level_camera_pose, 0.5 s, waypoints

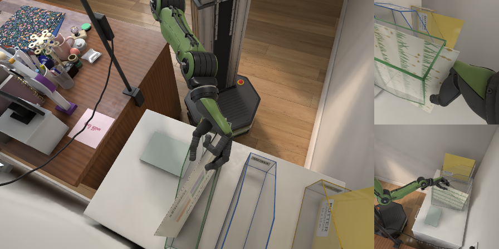R -5 500 161, -49 35 -80, 86 5 -50, 26, tips 15 26 124, 24 68 125, 6 67 125, -10 41 65. Camera 794, -7 89 45, 100 8 0
R499625290451535420586505450026t500500500i500500500m500500500r500500500

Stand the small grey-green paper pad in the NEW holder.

R500619292451536420586504449027t500499500i500500499
